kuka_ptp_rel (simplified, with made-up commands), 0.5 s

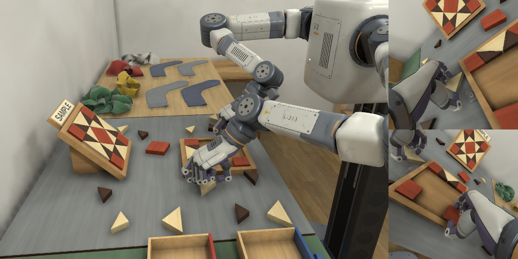R joints 87 11 -111 125 -140 91 -59, 390 34 23, 1 4 -100, 100 2 1, 23, tips 17 20 107, 17 71 108, 6 45 63, -10 43 55, -22 42 51. L joints 61 64 -82 124 34 -67 71, 493 239 9, 0 0 -100, -100 -1 0, 29, tips 16 -17 107, 16 -77 108, 6 -44 74, -10 -40 66, -22 -39 59. Torso joints 653. Camera 587 899 475, -8 -90 -43, -100 9 0

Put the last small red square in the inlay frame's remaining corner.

R: PTP_REL {A1 -0.46, A2 -0.05, A3 -0.57, A4 -0.16, A5 -0.69, A6 -0.14, A7 0.26}
R: GRIP(7.9)
L: PTP_REL {A1 -0.21, A2 -0.01, A3 -0.07, A4 -0.21, A5 -0.21, A6 0.28, A7 0.02}
